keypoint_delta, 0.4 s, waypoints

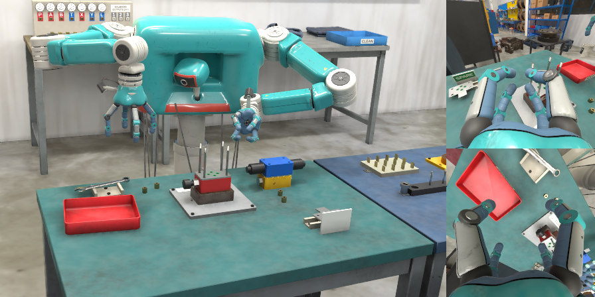R -220 486 1463, -1 100 1, 92 0 39, 103, tips 0 -58 123, 58 0 123, 0 58 123, -58 0 123. L 87 521 1599, -14 10 -98, -72 -69 3, 25, tips 0 19 123, 19 0 123, 0 -19 123, -19 0 123. Base. Camera 707, 2 34 94, 100 -5 0

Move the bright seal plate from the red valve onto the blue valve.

R500500500496500498504500501t500500500i500500500m500501500r500500500 L380608517532485492538491499t500501500i500500500m500500500r500500500
